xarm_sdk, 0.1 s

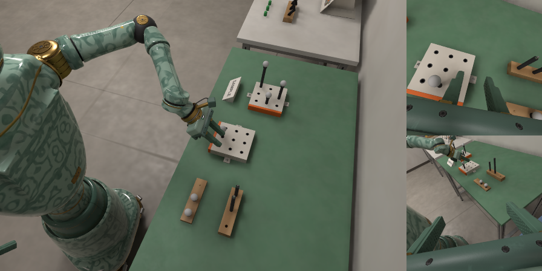R 279 -317 296, 51 70 -49, 80 -60 -3, 110. L 620 190 123, 69 -8 -72, -11 -99 1, 37. Base. Camera 669 -350 907, -11 56 -82, 99 17 -1
right.set_servo_cartesian([278.7, -316.9, 296.3, -176.8, -60.6, 50.1])
right.set_gripper_position(850)
left.set_servo_cartesian([620.1, 189.6, 123.3, 179.4, -44.3, -5.8])
left.set_gripper_position(286)
base.move(0.0, 0.0, 0.0)

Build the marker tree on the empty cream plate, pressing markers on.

right.set_servo_cartesian([278.1, -316.6, 296.5, -176.9, -60.7, 50.2])
left.set_servo_cartesian([636.9, 138.0, 118.7, 179.6, -45.0, -10.0])
base.move(-0.2, -0.1, 0.0)
